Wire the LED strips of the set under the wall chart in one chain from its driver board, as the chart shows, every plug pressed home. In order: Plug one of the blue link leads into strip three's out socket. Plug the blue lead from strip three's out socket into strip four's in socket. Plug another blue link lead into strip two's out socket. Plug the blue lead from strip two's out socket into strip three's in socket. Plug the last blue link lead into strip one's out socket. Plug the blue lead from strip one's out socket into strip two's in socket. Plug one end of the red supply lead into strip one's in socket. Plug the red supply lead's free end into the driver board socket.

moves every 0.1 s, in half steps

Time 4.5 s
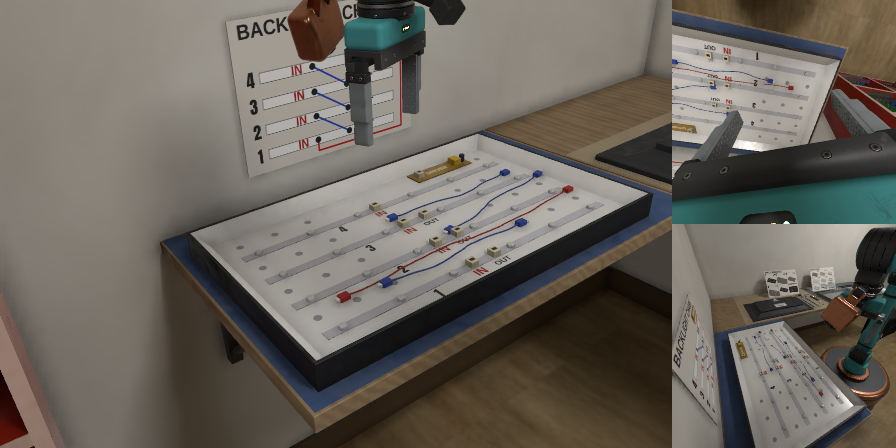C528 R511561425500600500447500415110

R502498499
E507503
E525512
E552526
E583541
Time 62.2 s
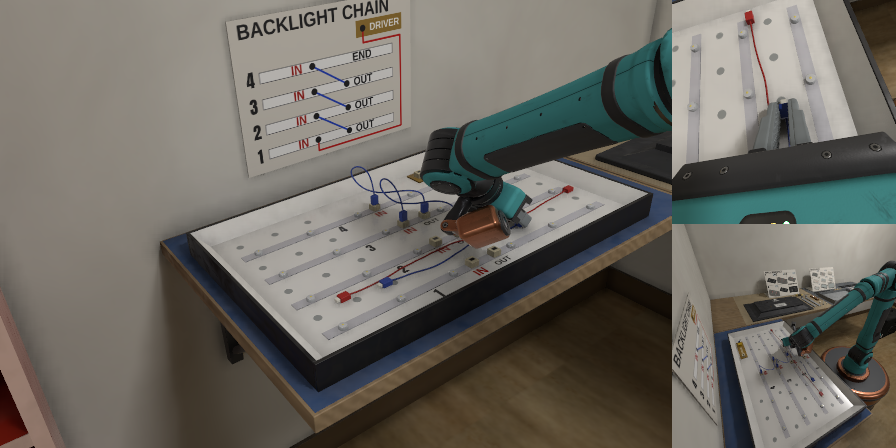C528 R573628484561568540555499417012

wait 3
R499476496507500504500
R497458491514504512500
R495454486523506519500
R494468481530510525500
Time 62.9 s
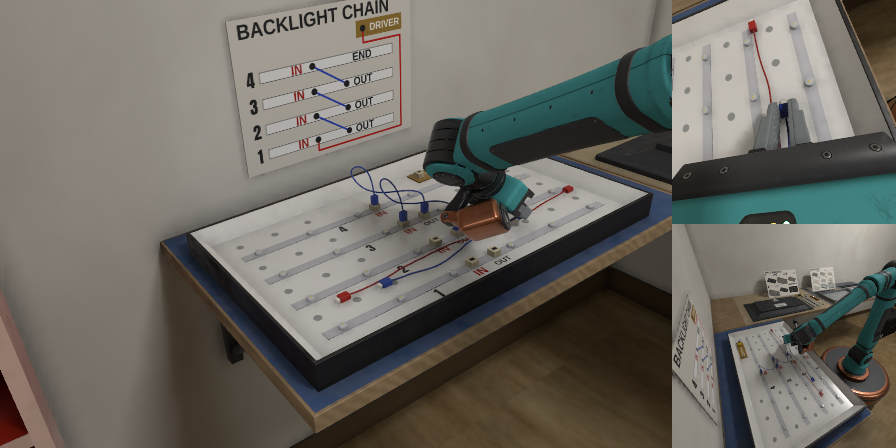C528 R572623483558569544553509416012

R492484481531510529500
R490486480532512531500
R491490480530510535500
R491488479528512536500
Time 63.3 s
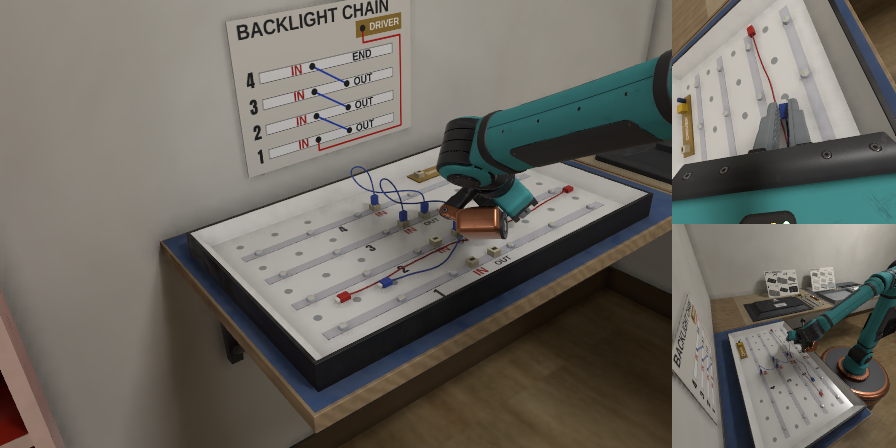C528 R570621480549569553543534416012

R492490479526510536500
R492490481525512537500
R491494482523510537500
R492494482520512539500
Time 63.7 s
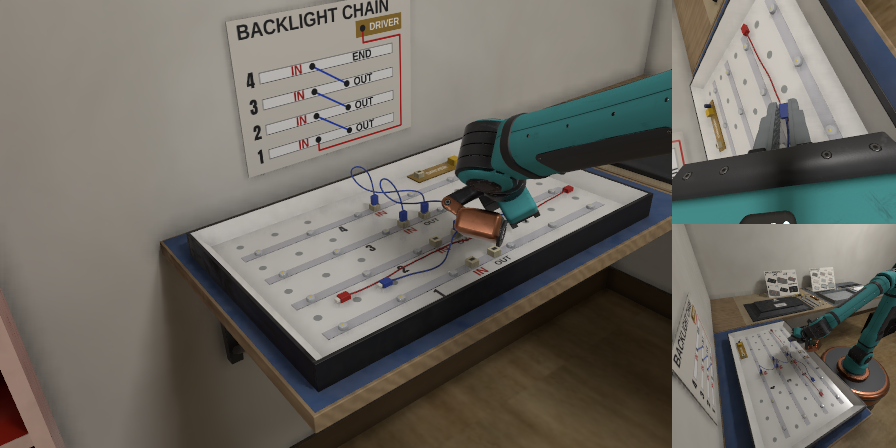C528 R569620477537570561527555421012

R490494481519512540500
R490494480516512541500
R491494480515512541500
R492494482514512542500
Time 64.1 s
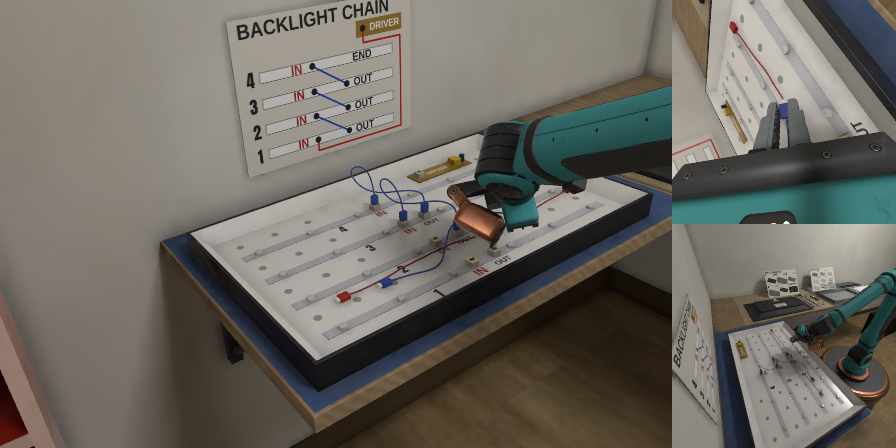C528 R567619474524571567505568427012

R491496482510512543500
R489496482509512543500
R488498482506512544500
R488496482505512544500
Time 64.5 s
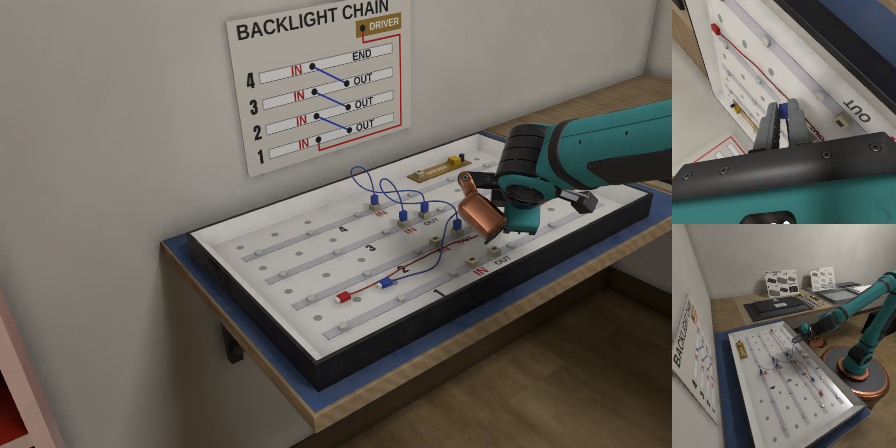C528 R565619470511571569481570431012

R489496482502512544500
R489496481500512544500
R488498481499512544500
R489498483498512544500
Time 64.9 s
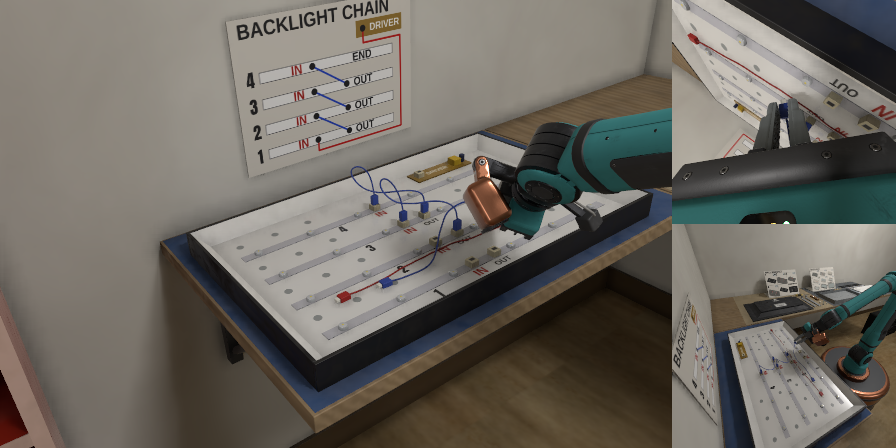C528 R562619467496572570457562434012

R487498483494514542500
R488496480491514542500
R486498482489514542500
R489498482488512542500
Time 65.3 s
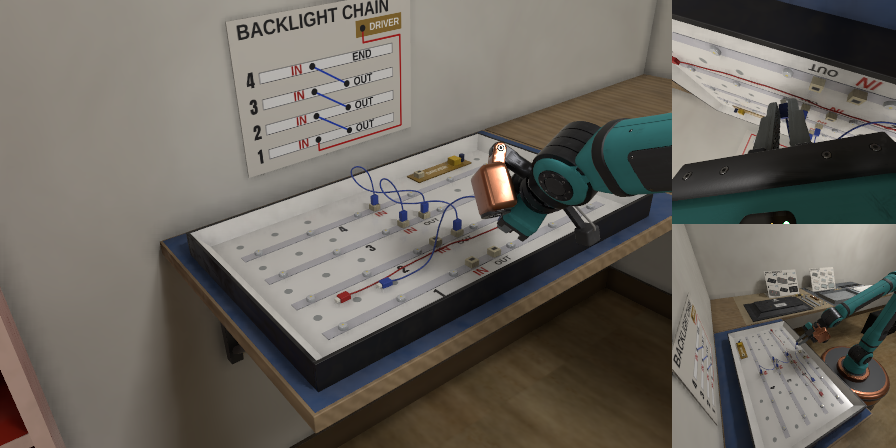C528 R560619464483572567437544436012

R487500481485512541500
R488500481484514540500
R487500482482514540500
R487504481481514537500
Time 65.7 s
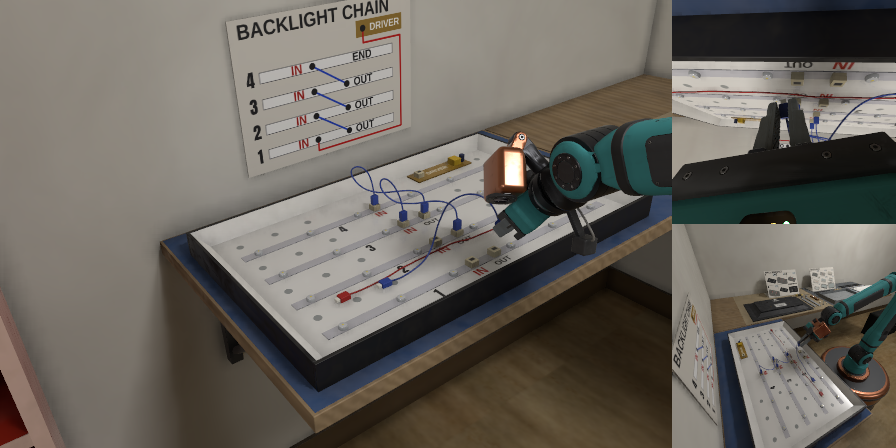C528 R558619461470573562423520440012

R489512485481512531500
R491522487483510524500
R494518492
R497510495496502507500
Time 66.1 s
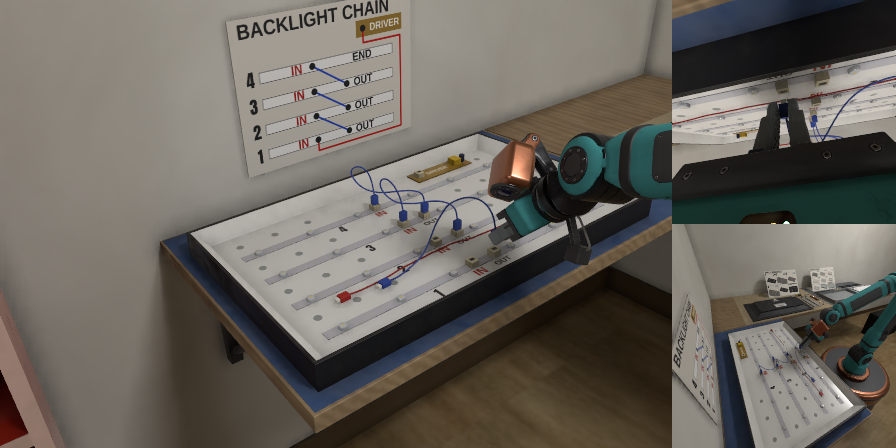C528 R556623459462573556417501444012

hold
hold
hold
hold
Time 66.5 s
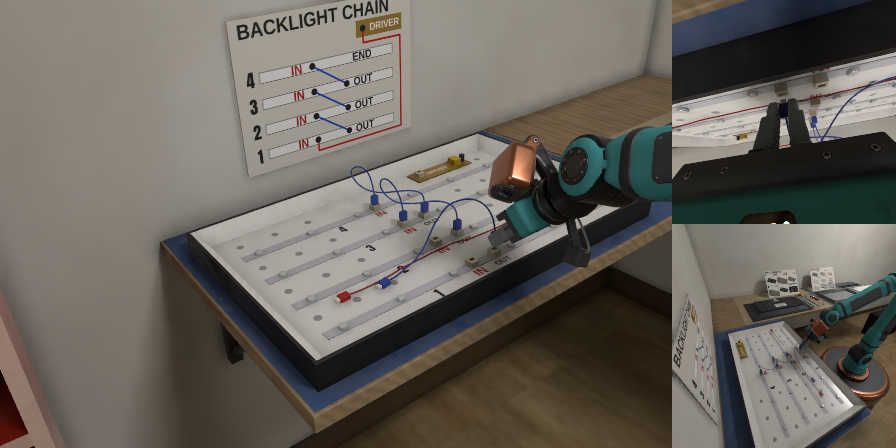C528 R556623459462573556417500444012

hold
R503498499
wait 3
R501502498
R501506498
R501510498
R501512498
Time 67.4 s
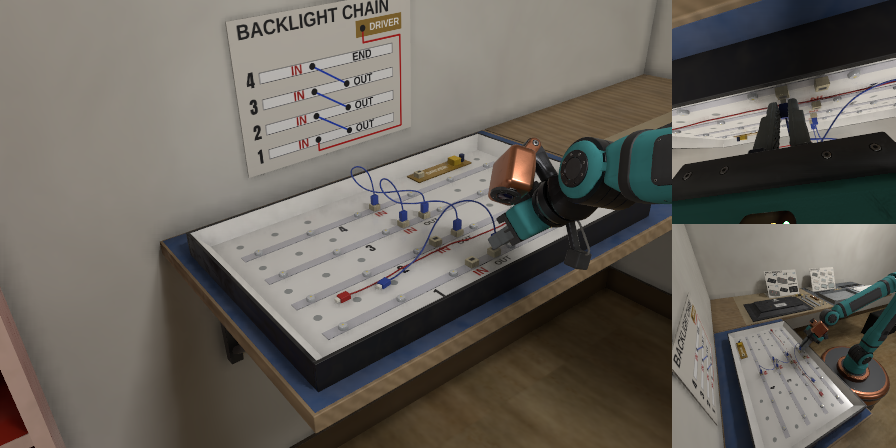C528 R556624459462573556417500444012

R501512498
R501512498
R501514498
R500518500
